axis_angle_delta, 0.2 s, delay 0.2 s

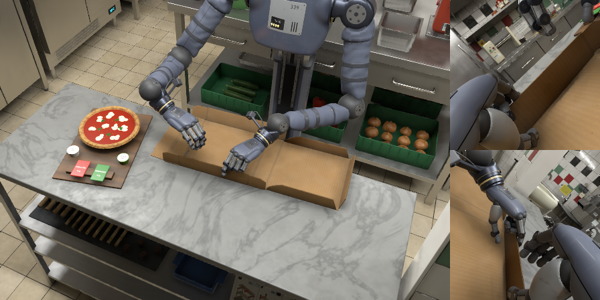R 547 -149 97, 10 36 -93, 21 90 37, 44, tips 15 17 124, 21 76 125, 4 76 125, -12 77 122, -27 79 110. L 564 -12 25, 46 -23 -86, -77 39 -51, 18, tips 16 -28 123, 14 -79 126, 6 -44 73, -10 -41 65, -21 -40 59. Base. Camera 1467 341 1149, -64 -26 -72, -39 92 1

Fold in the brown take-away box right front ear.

right position: 6.5 -6.5 -1.8; rotation: 0.94 -0.22 -0.26 18.1; gripper: 4.4; thumb: -0.1 0.0 0.1; index: 0.0 0.0 0.0; middle: 0.0 0.0 0.0; little: 0.0 0.0 0.0
left position: 0.1 0.0 -1.1; rotation: 0.71 0.70 -0.11 0.5; gripper: 2.6; thumb: -0.1 0.8 0.2; index: 0.1 0.3 0.0; middle: 0.0 0.0 0.1; little: -0.1 0.0 -0.1
base: 0.0 0.0 0.0
